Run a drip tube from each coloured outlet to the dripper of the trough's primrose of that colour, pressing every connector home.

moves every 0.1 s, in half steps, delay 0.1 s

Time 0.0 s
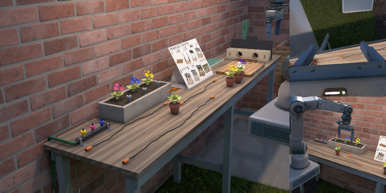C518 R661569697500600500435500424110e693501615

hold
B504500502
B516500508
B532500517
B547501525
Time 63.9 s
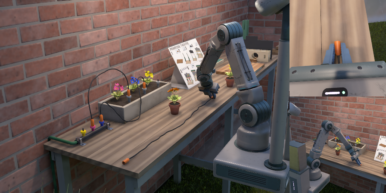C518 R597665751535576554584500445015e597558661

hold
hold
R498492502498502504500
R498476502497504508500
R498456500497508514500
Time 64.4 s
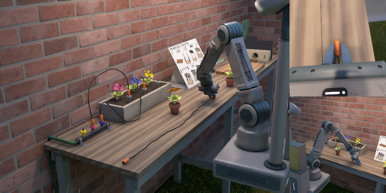C518 R597663751534578553583502444015e598557660

R498440496498512518500
R496430483496516520500
R493424469496516522500
R487418452493516523500
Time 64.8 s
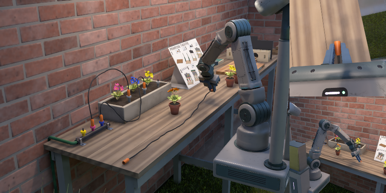C518 R596650748528583548577511437015e607553652

R486414444493516523500
R483410436493516523500
R481408430495518524500
R480408427495518524500
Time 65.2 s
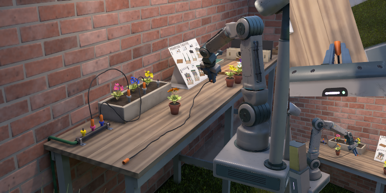C518 R592632736519588543566521428015e616549636

R478410427494518521500
R476410427494516521500
R472408427493516523500
R467408430493516523500
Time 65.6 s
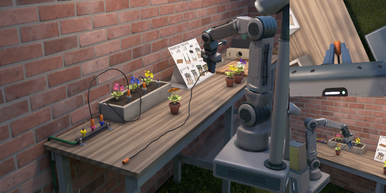C518 R587612719508592537552528419015e624548622

R463408434493518523500
R456410441493518523500
R452410445493518523500
R447414454494516521500
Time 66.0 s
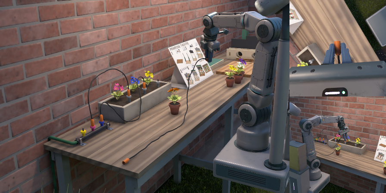C518 R579596708498594534539532413015e629549615

R442416462496516522500
R439422471495516524500
R434430481495518524500
R430442493493518523500
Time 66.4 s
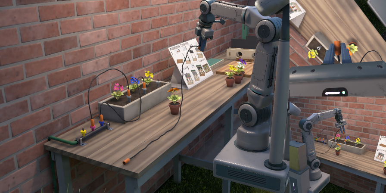C518 R565578701486594531521534408015e627549617

R425454504493516523500
R422470518495516524500
R418484532495516524500
R417498543495516524500
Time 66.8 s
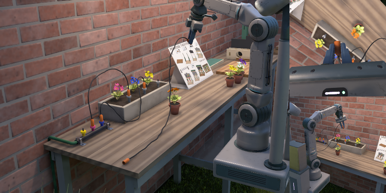C518 R551573704476592530507533406015e621548625

R418510554495516524500
R419524560495518526500
R421536564495518526500
R429550567495516524500
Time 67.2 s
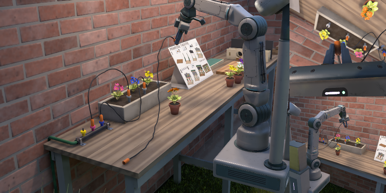C518 R535577716465588530490529405015e613549635

R436560570495516524500
R449572567497516524500
R461580564497518524500
R472588559495518524500
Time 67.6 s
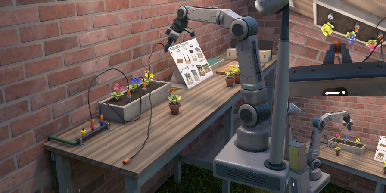C518 R523592731453582533473522406015e607551643

R478594558495518524500
R484598555495516524500
R489594551495516524500
R491590547495518524500
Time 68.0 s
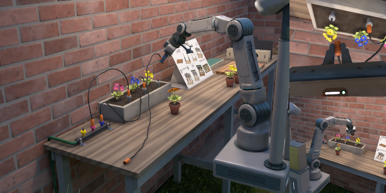C518 R520612742444575536460513409015e604553650

R492584541495518524500
R490574535495516524500e501512544
R489562531496516522500
R483544526496514518500
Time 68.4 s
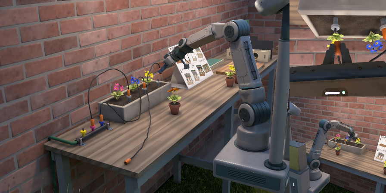C518 R517626749438567540448503415015e604555658

R478528516499510514500
R485512508499506508500
hold
hold
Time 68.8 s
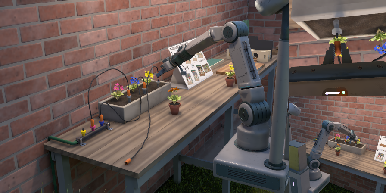C518 R515628751436564543445500417015e603557662

hold
R500500500
hold
R500502500
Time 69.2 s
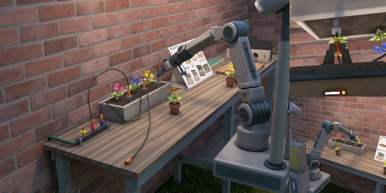C518 R515628751436564542445500417015e603557662

R500508500
R500518500
R500526500
R500530500
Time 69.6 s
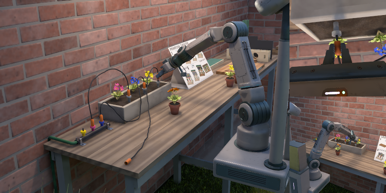C518 R515632751436564542445500417015e603557664

R500532500498500498500
R500540500496498496500
R500544500495498493500
R500546500493500493500
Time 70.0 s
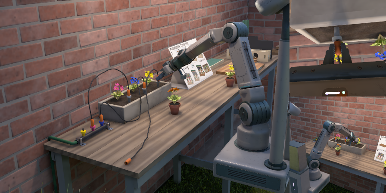C518 R515634751436563543445501416015e604558666

R500544500
R500542500
R500530500495498493500
R500514498496498496500
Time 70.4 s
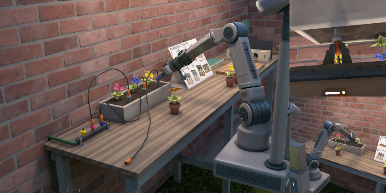C518 R515634751435563543445500416015e604558666

R500504498496500498500
R500494498498500498500
R500492498
hold
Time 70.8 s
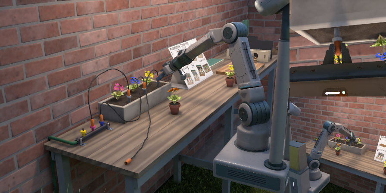C518 R515634751436565542445500417015e603558665

hold
R502492498502500502515
hold
hold
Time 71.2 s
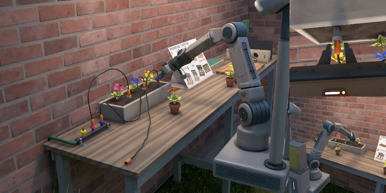C518 R515633751436564543445501417030e604558665

hold
R504502496498500500500
R515500490494502499500
R530494481490506497500
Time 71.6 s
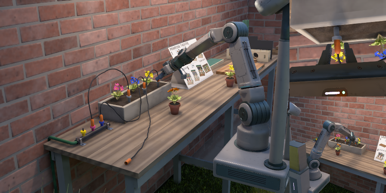C518 R517633749436565542444498417030e604557664

R543488472484512496500
R545480458479514494500
R537474440475516493500
R520468422475518493500
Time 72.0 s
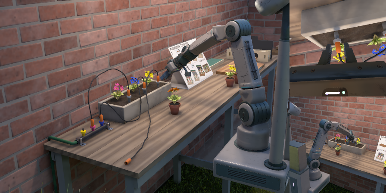C518 R524630742442572538437490423030e605553653

R508464406473518491500
R497464397473518491500
R490464390473518491500
R482468383473518493500
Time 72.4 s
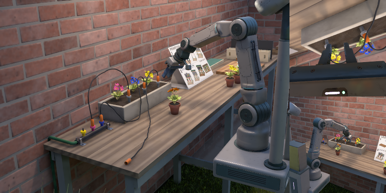C518 R524623722450581531427481434030e609550640

R478472385473518493500
R474478385473518493500
R470484382473518493500
R471490380473520493500
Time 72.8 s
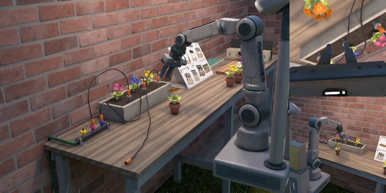C518 R519618698458588521419474448030e612549633

R469500380473518491500
R468506382473518491500
R466512382473518493500
R468516382473518493500
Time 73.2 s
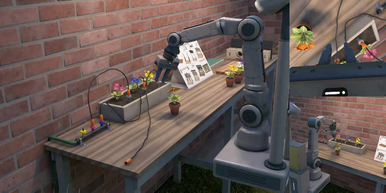C518 R513619674465593509411470464030e612549631

R468520382473518493500
R466524384473518493500
R466524384473518493500
R466526384473518493500
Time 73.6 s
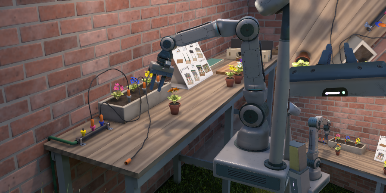C518 R505624648470595494406470484030e607549631

R466526384473518493500
R464528386473518493500
R466528386473518493500
R466530386473518493500
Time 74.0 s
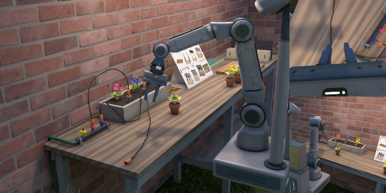C518 R498629624474594480404473502030e600551632

R466530386474518495500
R464530386474518495500
R464532388473518493500
R466534388473518493500
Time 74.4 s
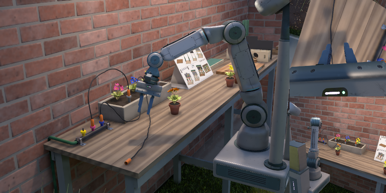C518 R492635604474591468404479516030e590553632

R466536388473518493500
R465536390472518495500
R467538396472518495500
R470540406475518493500
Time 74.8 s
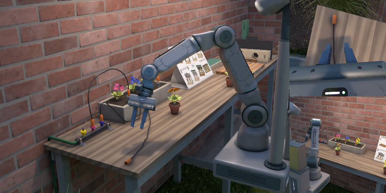C518 R484643580474584453406489533030e578558631

R474538421475518493500
R478538441474516495500e455528511
R487536468480514496500e466522520
R495528489486510499500e478516520
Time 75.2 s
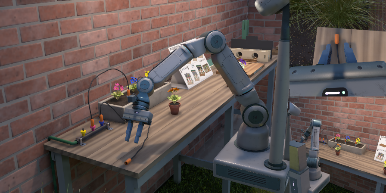C518 R480651569471578444410499544030e569563632

R498514498494504499500
hold
hold
hold
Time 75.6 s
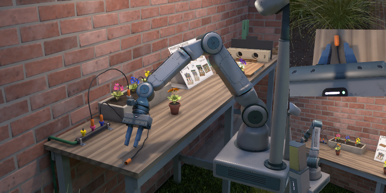C518 R480652569471577443411500545030e568564633

R496512485500502500500
R491526471
R490540465500504500500
R489546471
R492544479
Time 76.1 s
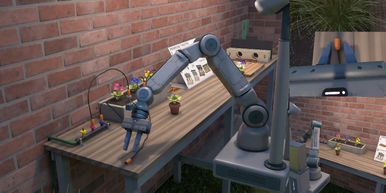C518 R478658564470577443412500547030e563568630

R494540483
R495528491
R496518496
R498510498
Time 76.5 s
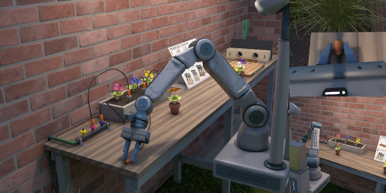C518 R477665561470577444412500547030e559571630

hold
R500504500500500500470
hold
hold
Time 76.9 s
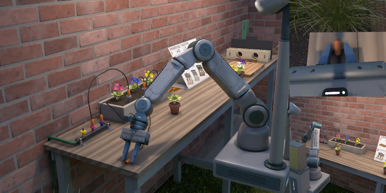C518 R477665561470577443412500547017e559571630

hold
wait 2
R500490502504498500500
R500476502510494503500
R500454502517488506500
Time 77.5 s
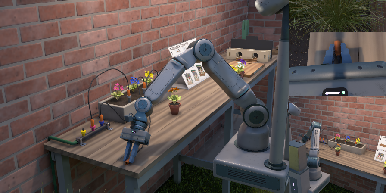C518 R477664561470578445411498545015e560570628

R502444504523484507500
R497444510527482507500
R490452517531480507500
R481460524533478508500
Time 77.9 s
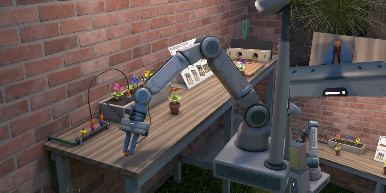C518 R476653563472585456406486533015e566566620

R477466530533478508500
R472470535531478507500
R470474539531478507500
R466480541531478507500
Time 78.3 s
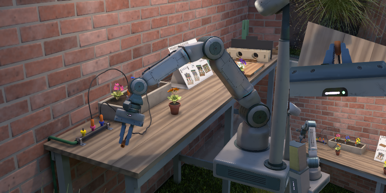C518 R471647570473592472404476513015e565566616

R463482542533478510500
R459484546533478510500
R459486548533478510500
R455490549531478507500
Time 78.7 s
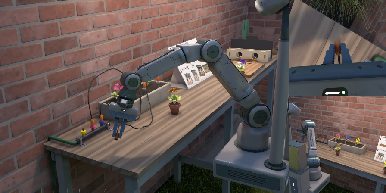C518 R463643579471595489405470492015e562569614

R455490549531478507500
R452492551531478507500
R454494551533478510500
R452494553533478510500
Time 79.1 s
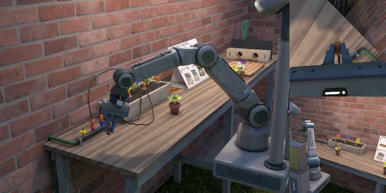C518 R455642587467594503409469474015e557574612

R452496551531478509500
R450496551531478509500
R453498549531478509500
R453498547533478510500
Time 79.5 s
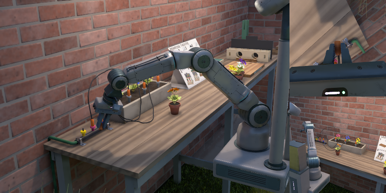C518 R445641598460590518416472453015e553578610

R455500547533478508500
R453502545533476508500
R455504543531478509500
R458504540531478509500
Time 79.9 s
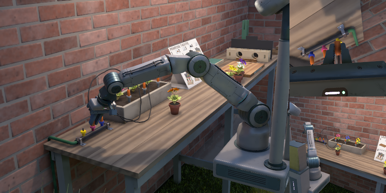C518 R436641607451582531427481435015e549582609

R460506536531478509500
R462508534533478508500e488514499
R465510530531478507500
R469514525525482507500
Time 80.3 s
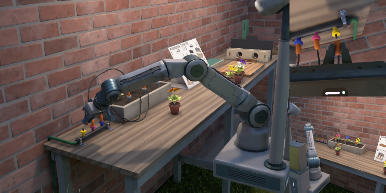C518 R428643614441571540438493422015e547585609

R476516518519486506500
R487510511
R496504504
hold
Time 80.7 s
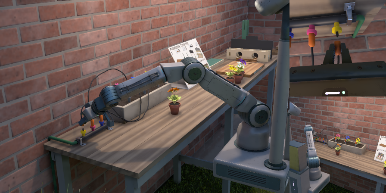C518 R424645618436564542445500416015e546587608

hold
hold
R502506496
R505512494
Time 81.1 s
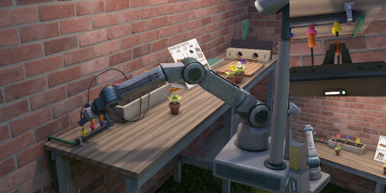C518 R424646617436564542445500416015e546587608

R505518494
R504516498
R502520500
R500522500
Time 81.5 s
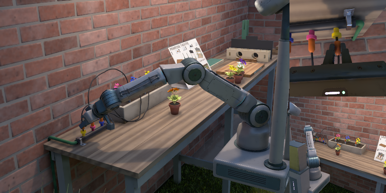C518 R424649617436564542445500416015e546587607

R500532500498500498500
R500542502497500494500
R498546500
R498554500497500492500
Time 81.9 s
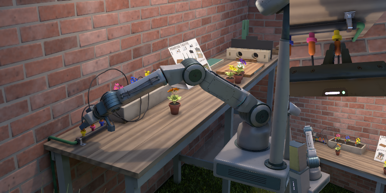C518 R425650617435563542445499416015e545588606

R498554500497500490500
R498548500
R498528500497500494500
R500514500498500496500
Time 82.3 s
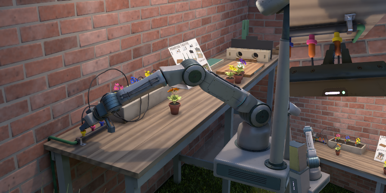C518 R424651617435564542445500416015e545589606

R500504500
R500494500500500498500
hold
R500492500
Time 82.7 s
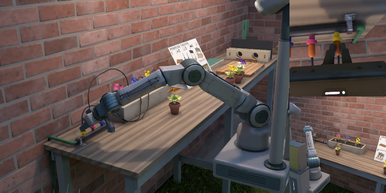C518 R424651617436564542445500416015e546588606

hold
hold
R500492500500500502515
hold
hold
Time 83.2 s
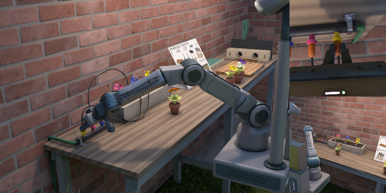C518 R424650617436564542445500416030e546588606

hold
R506504497500500500530
R517500490
R530492481
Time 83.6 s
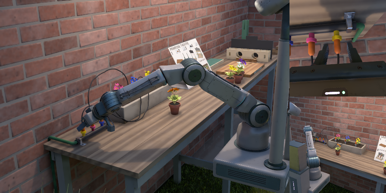C518 R426650616435564542445500416060e547587605

R543484472
R550472469
R550458467
R545446471
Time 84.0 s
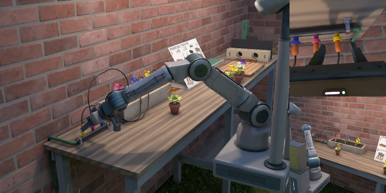C518 R433646611435564542445500416060e554579602

R543438472
R537438476
R530444483
R519462488
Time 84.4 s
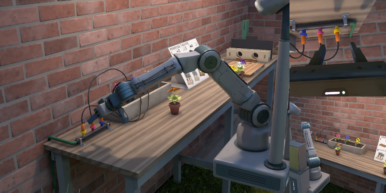C518 R442633605435564542445500416060e562572602

R509480493
R502496498
hold
hold
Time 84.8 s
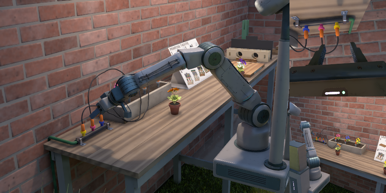C518 R443631604435564542445500416060e564571603

hold
hold
hold
hold
